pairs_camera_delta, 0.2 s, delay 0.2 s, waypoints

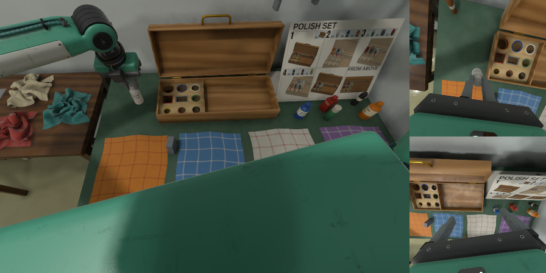R 253 -371 481, 0 47 88, 97 -23 12, 110. L -244 -170 585, -1 32 95, 100 -5 3, 20. Base. Head -15 62. Camera 1407, 0 -47 -89

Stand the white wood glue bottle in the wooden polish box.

R: position x=+0 y=+0 z=-1 rotation rx=+0.1 ry=+0.0 rz=+0.0 | L: position x=+74 y=-44 z=+21 rotation rx=+0.4 ry=+0.0 rz=+0.0 grip=-20 | base forward=+0 left=+0 turn_left=+0.0 | head pan=+0.0 tilt=-0.2
